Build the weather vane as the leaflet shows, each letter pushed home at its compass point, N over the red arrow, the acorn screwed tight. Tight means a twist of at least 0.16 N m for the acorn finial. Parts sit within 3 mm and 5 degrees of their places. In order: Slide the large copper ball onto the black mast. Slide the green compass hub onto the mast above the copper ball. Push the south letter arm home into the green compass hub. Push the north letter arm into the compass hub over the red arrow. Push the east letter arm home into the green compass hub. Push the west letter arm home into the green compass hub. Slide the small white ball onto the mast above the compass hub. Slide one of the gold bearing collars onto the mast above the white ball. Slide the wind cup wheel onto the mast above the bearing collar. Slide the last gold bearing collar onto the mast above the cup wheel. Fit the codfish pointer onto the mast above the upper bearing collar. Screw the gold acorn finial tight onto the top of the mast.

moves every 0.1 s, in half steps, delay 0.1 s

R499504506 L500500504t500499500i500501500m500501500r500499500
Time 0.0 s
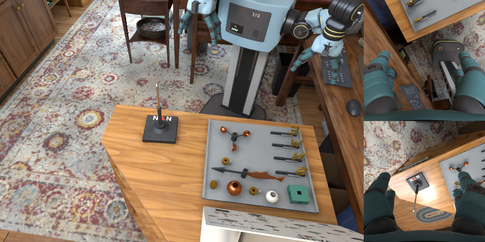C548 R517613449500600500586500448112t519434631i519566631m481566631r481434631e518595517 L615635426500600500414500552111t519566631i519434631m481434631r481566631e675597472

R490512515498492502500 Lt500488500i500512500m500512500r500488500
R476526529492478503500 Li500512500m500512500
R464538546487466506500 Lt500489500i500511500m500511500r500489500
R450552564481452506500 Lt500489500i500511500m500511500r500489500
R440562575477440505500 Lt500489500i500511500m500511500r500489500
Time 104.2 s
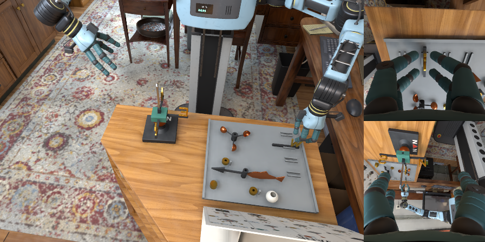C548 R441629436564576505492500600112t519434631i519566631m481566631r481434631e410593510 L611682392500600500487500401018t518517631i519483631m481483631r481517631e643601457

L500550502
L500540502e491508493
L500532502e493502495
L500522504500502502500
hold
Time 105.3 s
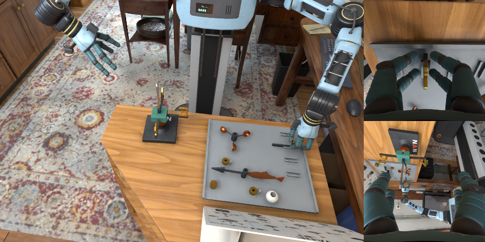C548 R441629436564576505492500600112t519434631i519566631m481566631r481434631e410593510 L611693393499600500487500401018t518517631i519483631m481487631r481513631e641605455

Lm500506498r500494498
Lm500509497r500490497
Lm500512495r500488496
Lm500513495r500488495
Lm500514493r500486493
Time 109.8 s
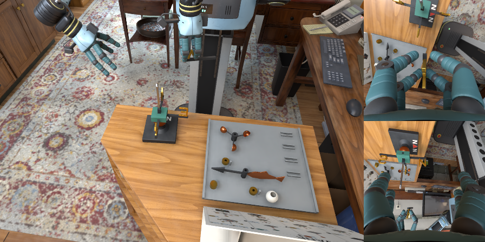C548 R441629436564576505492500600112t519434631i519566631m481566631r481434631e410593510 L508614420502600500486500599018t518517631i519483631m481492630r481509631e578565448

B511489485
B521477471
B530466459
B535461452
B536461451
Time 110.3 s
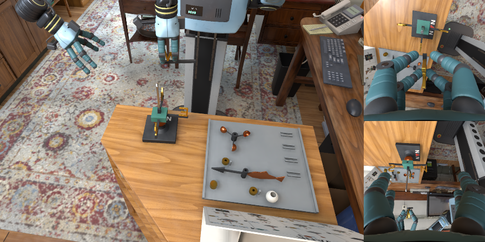C548 R422629437564577499502500600112t519434631i519566631m481566631r481434631e399593512 L486614415501600500496500600018t518517631i519483631m481492630r481509631e562565439

L501500506 B531466457
B522475469
B511487484
hold
hold
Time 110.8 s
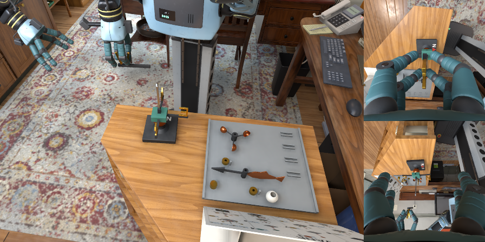C548 R395629442564576491513500599112t519434631i519566631m481566631r481434631e381593521 L457614413502600499507501600018t518517631i519483631m481492630r481509631e534564425

hold
hold
hold
hold
hold
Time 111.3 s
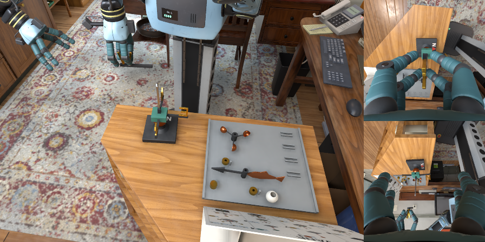C548 R396629441564576492513500599112t519434631i519566631m481566631r481434631e381593520 L457614413502600500507500600018t518517631i519483631m481492630r481509631e533565426

hold
L498528504
L483558506
L471590509
L467606510
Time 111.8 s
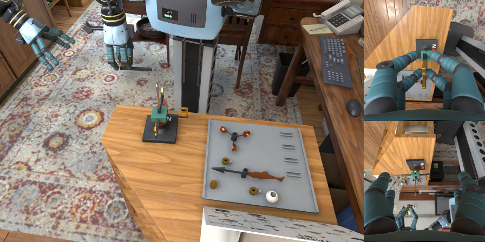C548 R396629441564576491513500599112t519434631i519566631m481566631r481434631e381593520 L456619413502600500507500600018t518517631i519483631m481492630r481509631e532566425

L466616512e460546499
L466618514e457550503
L464620514e455554507
L464620512e455562507
L471618510e459562507
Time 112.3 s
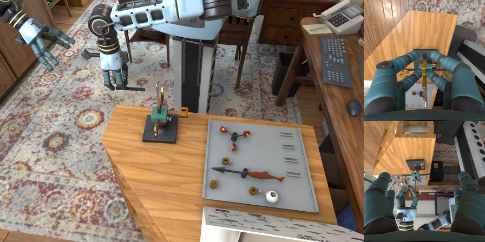C548 R396629441564576491513500599112t519434631i519566631m481566631r481434631e381593520 L448643415502600500507500600018t518517631i519483631m481492630r481509631e524576425

L481616510e467558506
L499608506e486548498
L516598504e497538492
L528580501500500502500
L534564500
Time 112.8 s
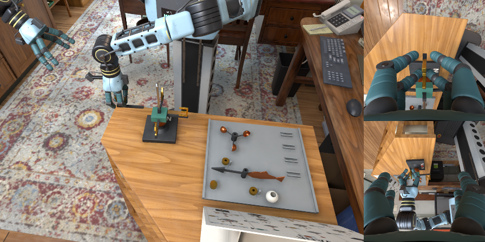C548 R396629441564576491513500599112t519434631i519566631m481566631r481434631e381593520 L446665416502600500507500600018t518517631i519483631m481492630r481509631e518588425

L526540501
hold
hold
hold
hold
L510504499498500498500
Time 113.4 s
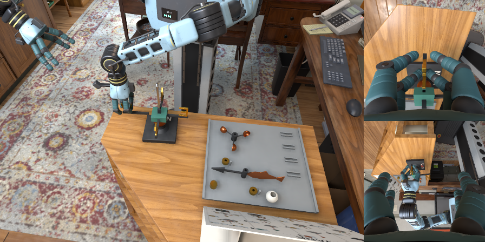C548 R396629442564576491513500599112t519434631i519566631m481566631r481434631e381593520 L450671416501600500507500600018t518517631i519483631m481492630r481509631e521590422

L516506498494500497500
L522506499
L522504501
L522502501
L520500500
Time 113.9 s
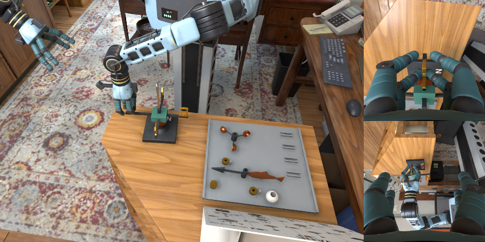C548 R396629441564576491513500599112t519434631i519566631m481566631r481434631e381593520 L452672416503600497507503600018t518517631i519483631m481492630r481509631e522589422

hold
hold
L506502501500500498500
L504502500
hold
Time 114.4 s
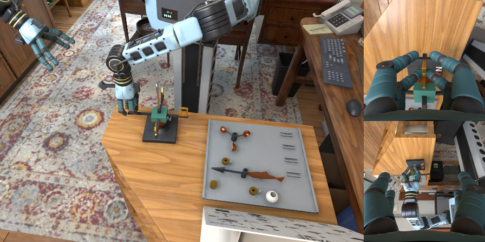C548 R396629441564576491513500599112t519434631i519566631m481566631r481434631e381593520 L454672416503600497507502600018t518517631i519483631m481492630r481509631e524588421

hold
Lt500488499i500510498m500506497r500492496
Lm500509496r500489495
Li500510498m500512494r500486493
Li500507499m500514493
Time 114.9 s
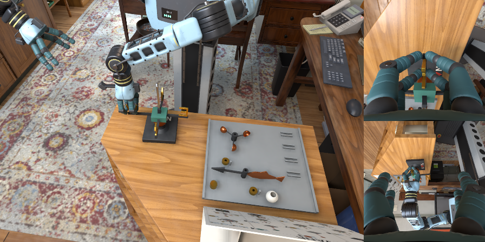C548 R396629441564576491513500599112t519434631i519566631m481566631r481434631e381593520 L454672416504600497507502600000t518506630i519491630m481492630r481509631e524589421

Lr500486493
Lm500514493
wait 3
L512500501498500502500
L520500502
L524500501
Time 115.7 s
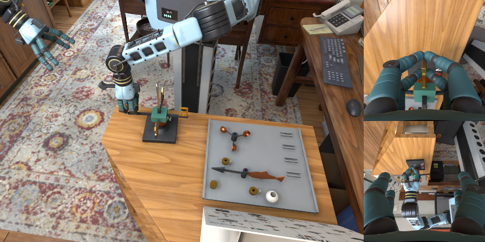C548 R396629441564576491513500599112t519434631i519566631m481566631r481434631e381593520 L455672416503600497507503600000t518506630i519493630m481492630r481509630e524588421

L522500501
L520500498
L518500500
hold
hold
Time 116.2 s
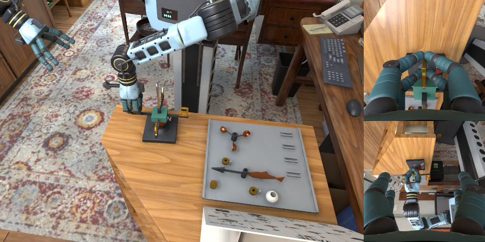C548 R396629441564576491513500599112t519434631i519566631m481566631r481434631e381593520 L458672415503600496507503600000t518506630i519493630m481492630r481509630e527587419

hold
hold
hold
Lt500498499i500503498m500504498r500495498
L506502503i500505497m500505498r500494497
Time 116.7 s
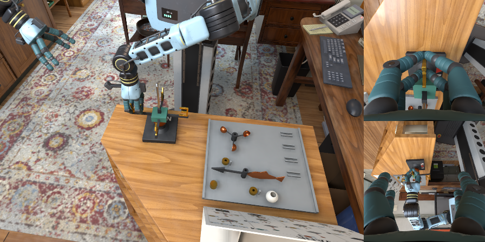C548 R396629441564576491513500599112t519434631i519566631m481566631r481434631e381593520 L459672415503600496507503600000t519506630i519493630m481494629r481507630e528586419

L510500501t499497498i500507496m500507498r500491497
L514500502t499496498i500508496m500510497r500489496e504488500
L512502499t498496498i500510496m500511496r500488495
Lt498495498i500511495m500513494r500487494
hold
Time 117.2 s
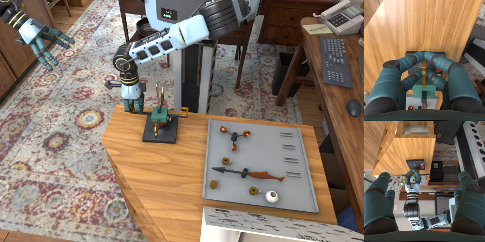C548 R396629442564576491513500599112t519434631i519566631m481566631r481434631e381593520 L460672416502600496507503600000t519506630i519494629m481494630r481506630e528585419

hold
L510502501t500499500i500501500m500501499r500499499
L508502501t500501500i500499500m500499500r500501500
L506502501t500503500i500497500m500497500r500503500
L504502500t499504500i500496500m500496500r500504500
L500502500t499510500i500491500m500489500r500510500
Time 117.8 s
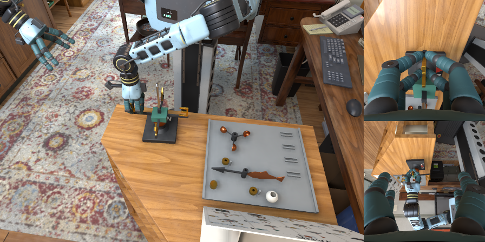C548 R396629441564576491513500599112t519434631i519566631m481566631r481434631e381593520 L460672415503600497507503600002t519509630i519491630m481492630r481508630e528585419

L498498502t500511500i500489500
L496476503t500508501i500493501r500507501
L498452504t500503501r500504501
L500434504
L501432504t500499500
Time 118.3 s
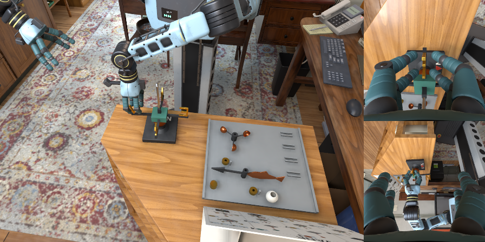C548 R396629441564576491513500599112t519434631i519566631m481566631r481434631e381593520 L459666416503600496507503600022t519520631i519481631m481482631r481518631e529583419

L501450504m500499501
hold
hold
hold
hold
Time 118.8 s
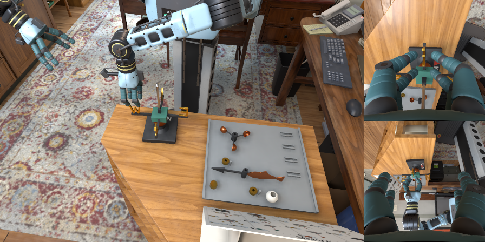C548 R396629441564576491513500599112t519434631i519566631m481566631r481434631e381593520 L459659416503600496507503600022t519519631i519481631m481481631r481518631e530580420

L504472500500508500500e503480506
L504440500500518500500
L508408497500532500500
L517392490500542500500
L536390472500554500500
L556394456500562500500e565464492
